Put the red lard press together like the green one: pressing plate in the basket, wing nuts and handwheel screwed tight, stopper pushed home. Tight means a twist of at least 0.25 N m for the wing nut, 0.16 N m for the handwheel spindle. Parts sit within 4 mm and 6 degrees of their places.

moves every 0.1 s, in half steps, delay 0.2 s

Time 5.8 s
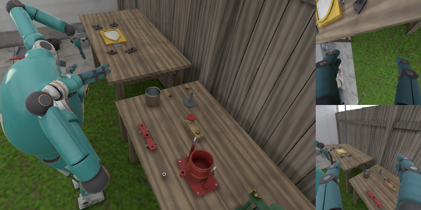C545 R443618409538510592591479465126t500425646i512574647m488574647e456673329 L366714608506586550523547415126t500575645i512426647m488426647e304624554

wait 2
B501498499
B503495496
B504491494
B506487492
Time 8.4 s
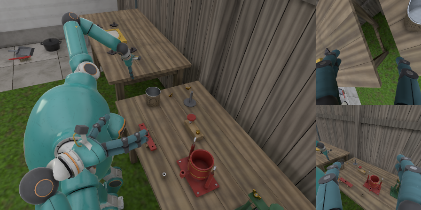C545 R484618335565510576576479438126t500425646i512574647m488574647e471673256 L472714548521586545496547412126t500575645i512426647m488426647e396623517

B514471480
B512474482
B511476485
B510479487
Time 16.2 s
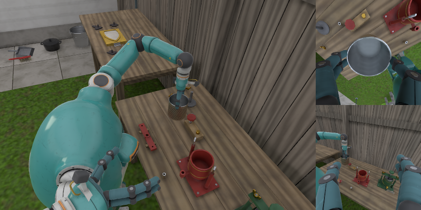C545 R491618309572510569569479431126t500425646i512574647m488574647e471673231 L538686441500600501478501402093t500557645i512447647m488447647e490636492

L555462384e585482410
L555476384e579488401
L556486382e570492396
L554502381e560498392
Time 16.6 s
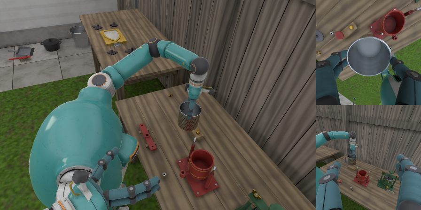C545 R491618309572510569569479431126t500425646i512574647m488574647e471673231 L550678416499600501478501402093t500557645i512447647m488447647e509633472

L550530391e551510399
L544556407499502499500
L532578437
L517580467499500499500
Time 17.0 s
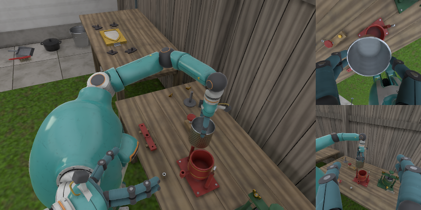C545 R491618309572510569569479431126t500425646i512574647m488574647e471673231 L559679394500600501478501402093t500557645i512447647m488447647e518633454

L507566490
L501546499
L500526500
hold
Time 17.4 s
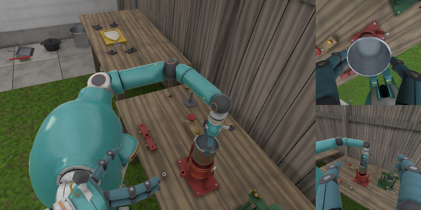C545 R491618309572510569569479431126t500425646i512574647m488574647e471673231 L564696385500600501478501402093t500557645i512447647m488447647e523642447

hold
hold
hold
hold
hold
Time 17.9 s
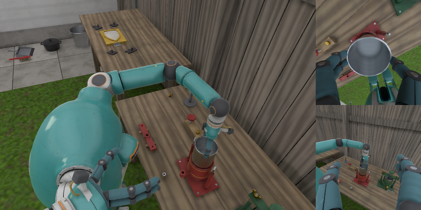C545 R491618309572510569569479431126t500425646i512574647m488574647e471673231 L564698385500600500478500402093t500557645i512447647m488447647e523643447

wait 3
L506502508
L510506515
L509514511
L504520504
L501524501
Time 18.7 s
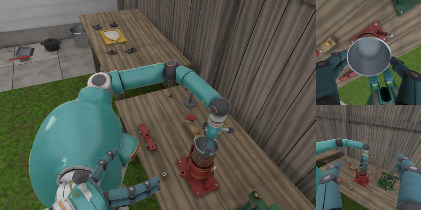C545 R491618309572510569569479431126t500425646i512574647m488574647e471673231 L565700387500600500478500402093t500557645i512447647m488447647e523644448

L500526500
L500540500
L500556500
L500566500
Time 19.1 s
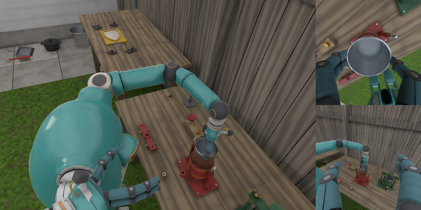C545 R491618309572510569569479431126t500425646i512574647m488574647e471673231 L565705387500600500478500402093t500557645i512447647m488447647e523646448

L500564500
L500554500
L500542500
L500532500
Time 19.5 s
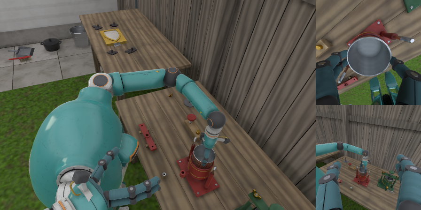C545 R491618309572510569569479431126t500425646i512574647m488574647e471673231 L565720387500600500478500402093t500557645i512447647m488447647e524655448

L500522500
L500512500
hold
hold
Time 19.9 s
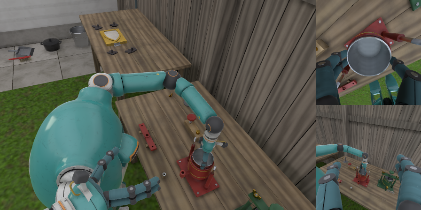C545 R491618309572510569569479431126t500425646i512574647m488574647e471673231 L565725387500600500478500402093t500557645i512447647m488447647e524657448

hold
L500500500t500492501i500506500m500506500
L500498500t500500501i500500501m500500501
L500496500t500502500i500499500m500499500
L500494500t500502500i500497500m500497500
L500492500t500503500i500497500m500496500
L500492500t500507500i500492500m500492500
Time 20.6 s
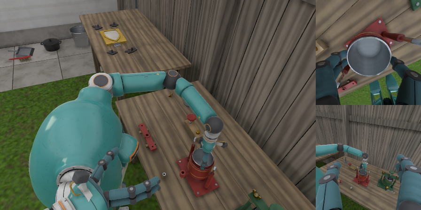C545 R491618309572510569569479431126t500425646i512574647m488574647e471673231 L565725387500600501478500402097t500560646i512445647m488445647e524657448

L500494500t500508500i500490500m500490500
L500492500t500505500
L500486500
L500482500m500499500
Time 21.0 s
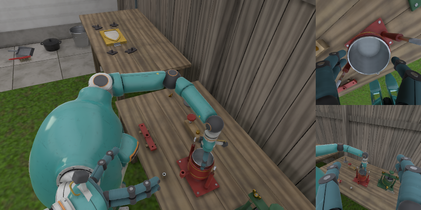C545 R491618309572510569569479431126t500425646i512574647m488574647e471673231 L565723387500600500478500402110t500566646i512439647m488438647e524656448

L500486500
hold
hold
hold
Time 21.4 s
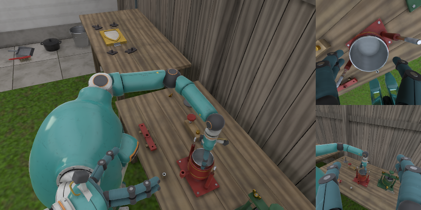C545 R491618309572510569569479431126t500425646i512574647m488574647e471673231 L565720387500600500478500402116t500568645i512435647m488434647e524655448

L499486504t500491500i500508500m500508500
L499472513501498499500t500487500i500511500m500511500
L501462540503494494500i500511500m500511500
L499462571504488493500t500493500i500511500m500511500
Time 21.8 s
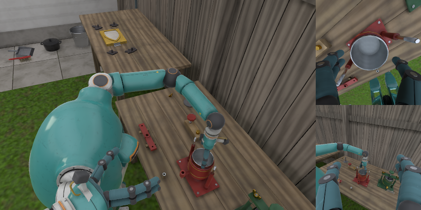C545 R491618309572510569569479431126t500425646i512574647m488574647e471673231 L565717388500600501478501402103t500561646i512440647m488440647e523653449

L500468602505484489500t500496500i500511500m500511500
L501480619507482487500t500496500i500511500m500511500
L500492626508482486500t500494500i500511500m500511500
L500500629507482484500t500492500i500512500m500512500
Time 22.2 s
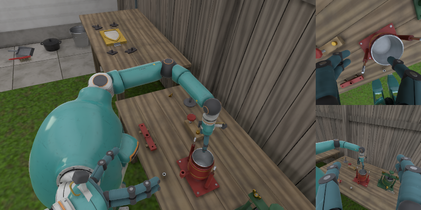C545 R491618309572510569569479431126t500425646i512574647m488574647e471673231 L566711408508600505489506401083t500553646i512453647m488453647e517648465

L500504629507480484500t500491500i500512500m500512500e439488580
L501508627505480486500t500491500i500512500m500512500e436490571
L500512626504482484500t500492500i500512500m500512500e435496566
L500514626504482484500t500490500i500506500m500505500e432498560
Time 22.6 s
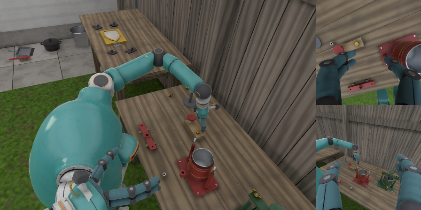C545 R491618309572510569569479431126t500425646i512574647m488574647e471673231 L567711432518598510503510401064t500545646i512465647m488464647e507646479

L500518626504482484500t500488500i500506500m500506500
L502514626504482481500t500488500
L500522626504482481500t500497499i500504499m500505499
L500520626502482483500t500486496i500513496m500513496
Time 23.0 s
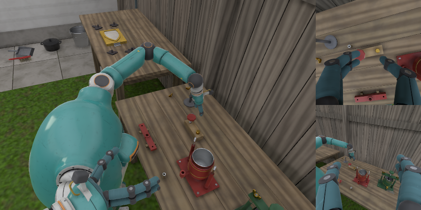C545 R491618309572510569569479431126t500425646i512574647m488574647e471673231 L568715463529594516519511402040t500532646i512474647m488474647e490646495

L500522626502482483500t500497499i500502499m500502499
L501524624501482482500t500487497i500508498m500508498
L499526623501482482500t500502502i500494502m500494502
L499526623501484482500e464502515
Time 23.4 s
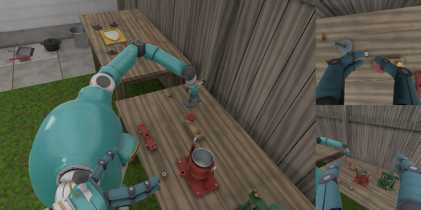C545 R491618309572510569569479431126t500425646i512574647m488574647e471673231 L568719487537590521532509406026t500524644i512481645m488481645e480647501

L501526619501484482500e473502511
L500526610501486482500
L500522585500488486500
L499524559500492492500
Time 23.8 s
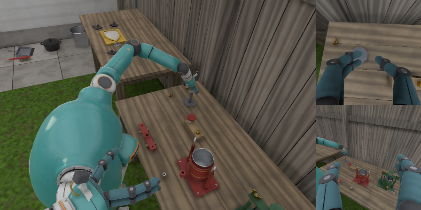C545 R491618309572510569569479431126t500425646i512574647m488574647e471673231 L569724513546585526544503410031t500525645i512477647m488476646e473648504

L501524528500496494500
L500524508
L500516500
hold
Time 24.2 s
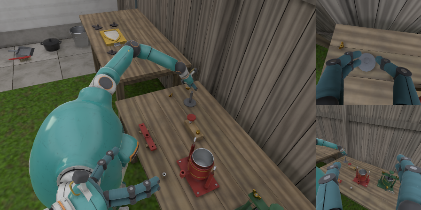C545 R491618309572510569569479431126t500425646i512574647m488574647e471673231 L569730524550582528548500412032t500525645i512476647m488476647e472652505

hold
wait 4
L499514501
L496528502
L494542503
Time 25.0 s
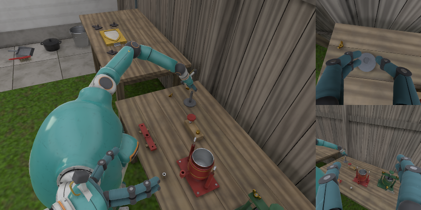C545 R491618309572510569569479431126t500425646i512574647m488574647e471673231 L569731524550582528548500412032t500525645i512476647m488476647e472653505

L497544503500498500500
L499542501
L500532500
L500516500
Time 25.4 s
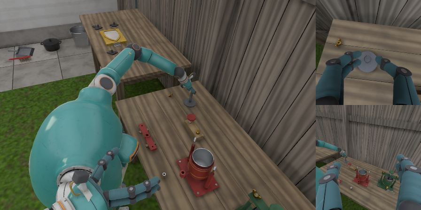C545 R491618309572510569569479431126t500425646i512574647m488574647e471673231 L568739525550582528549500413032t500525645i512476647m488476647e473656505

hold
hold
hold
Lt500495500i500505500m500505500
hold
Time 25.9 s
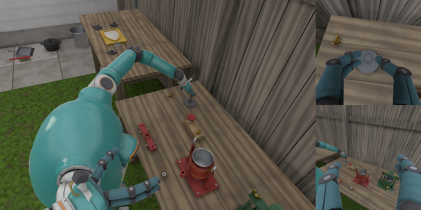C545 R491618309572510569569479431126t500425646i512574647m488574647e471673231 L568743525550582528549500413032t500525645i512476647m488476647e474658504

L500500500t500495500i500505500m500505500
Lt500495500i500505500m500505500
Lt500495500i500505500m500505500
Lt500495500i500505500m500505500
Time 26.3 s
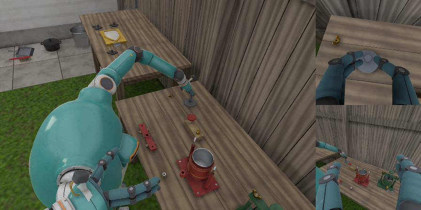C545 R491618309572510569569479431126t500425646i512574647m488574647e471673231 L568743525550582528549500413022t500520645i512481647m488481647e474658504

Lt500495500i500505500m500505500
Lt500495500i500505500m500505500
Lt500500499i500502500m500505500
Lt500494497i500505498m500504498
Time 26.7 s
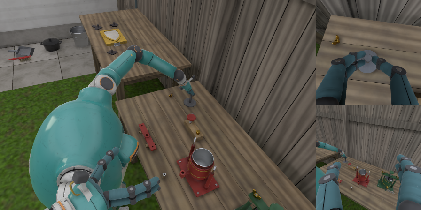C545 R491618309572510569569479431126t500425646i512574647m488574647e471673231 L568743525550582528549500413013t500515646i512486647m488486647e474658504

Lt500483492i500513494m500512494
Lt500472485i500521490m500520490
L500492500t500470482i500524488m500522489
L499478499t500471483
L501450487500502500500
L502420469501504501500
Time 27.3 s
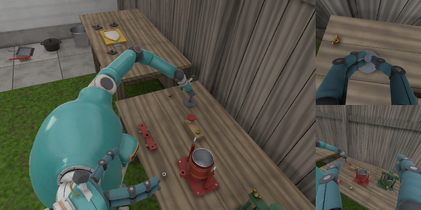C545 R491618309572510569569479431126t500425646i512574647m488574647e471673231 L568743525549582528549500413008t500513645i512488646m488488646e474658504

L498402443501506501500m500523489
L498400421500510503500
L499408405500512503500
L500416395502512504500e500464494
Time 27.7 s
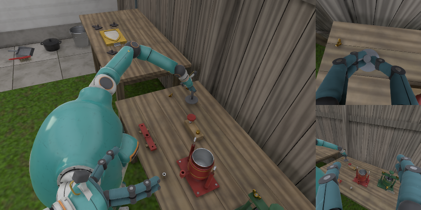C545 R491618309572510569569479431126t500425646i512574647m488574647e471673231 L568726516550583527546501411007t500512644i512488646m488488646e469648505

L498422388502512504500
L498428385500514503500
L498436383499514504500
L498438380499514504500
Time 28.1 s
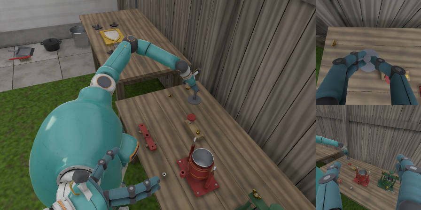C545 R491618309572510569569479431126t500425646i512574647m488574647e471673231 L567708493550584523538504407007t500512644i512488646m488488646e470642504

L499442378502514504500
L499448376502514504500e554486474
L498452374500516503500e558480467
L498454374500516503500t500473485m500523488
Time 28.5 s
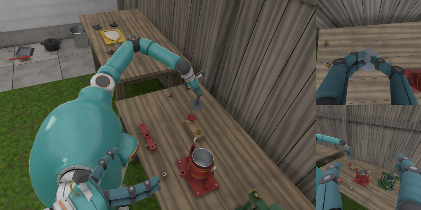C545 R491618309572510569569479431126t500425646i512574647m488574647e471673231 L567696467549585519528505404007t500512644i512488646m488488646e479640500

L498458374500516503500
L499464373500516503500
L499468370500514503500
L497472368500516503500
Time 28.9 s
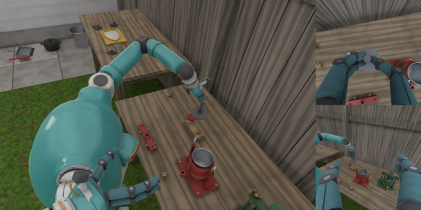C545 R491618309572510569569479431126t500425646i512574647m488574647e471673231 L566688443549586514517506402007t500512644i512488646m488488646e490638493

L497478368500516503500e570484423
L497488368500516503500e567484415
L498504371501516501500e562496413
L499524378500516500500e557508413
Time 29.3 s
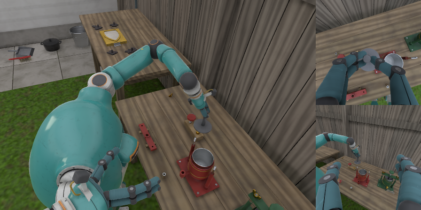C545 R491618309572510569569479431126t500425646i512574647m488574647e471673231 L565682412549587508504507400007t500512644i512488646m488488646e509634473

L500540404500512500500e543518431
L498556441500508500500e528528455
L498554473e514528480
L498542493e507524496
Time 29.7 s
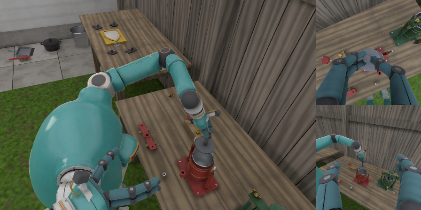C545 R491619309572510569569479431126t500425646i512574647m488574647e471673231 L565688390549587504495507400007t500512644i512488646m488488646e517637460

L499522499e503512500
hold
L499496499
hold
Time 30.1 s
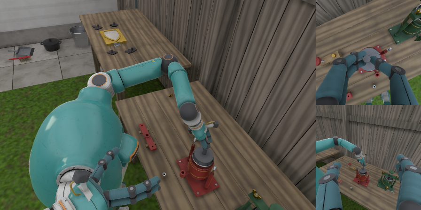C545 R491618309572510569569479431126t500425646i512574647m488574647e471673231 L564698386549587503493507400007t500512644i512488646m488488646e519642457

hold
hold
hold
hold
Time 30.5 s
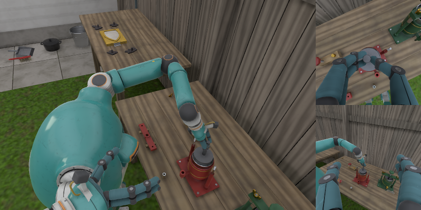C545 R491618309572510569569479431126t500425646i512574647m488574647e471673231 L564697386549587503493507400007t500512644i512488646m488488646e519642457

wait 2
L500506500
L499516499t500474486i500524488m500524488
L499526499
L499532499
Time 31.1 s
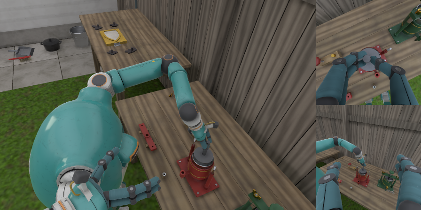C545 R491618309572510569569479431126t500425646i512574647m488574647e471673231 L564699386549587503493507400007t500512644i512488646m488488646e520643457

L499548499
L499562499
L499570501
L499568501500500497500
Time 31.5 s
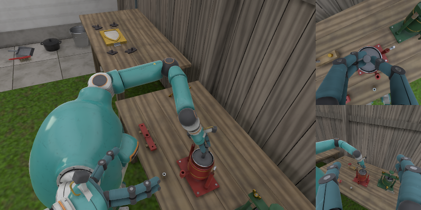C545 R491618309572510569569479431126t500425646i512574647m488574647e471673231 L564706386549587503493507400007t500512644i512488646m488488646e520647457

L500558500
L499546499
L500534500
L500524500
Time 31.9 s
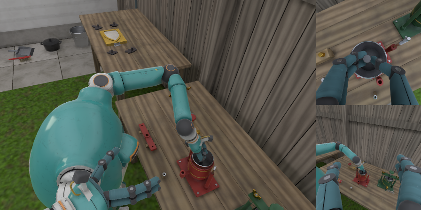C545 R491618309572510569569479431126t500425646i512574647m488574647e471673231 L564721386550587503493507400007t500512644i512488646m488488646e521656456

L499510501
hold
hold
L499498499
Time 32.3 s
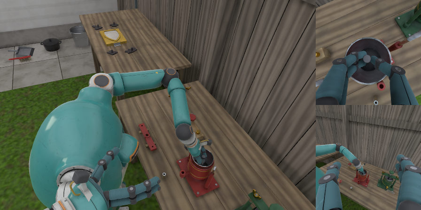C545 R491618309572510569569479431126t500425646i512574647m488574647e471673231 L564727386550587503493507400007t500512644i512488646m488488646e521659456

L499500499t500480490i500518491m500518491
Lt500493497i500507497m500507497
L500496500t500501500i500499500m500499500
L500494500t500502500i500498500m500498500
L500492500t500503500i500497500m500497500
L499484499t500504500i500497500m500496500
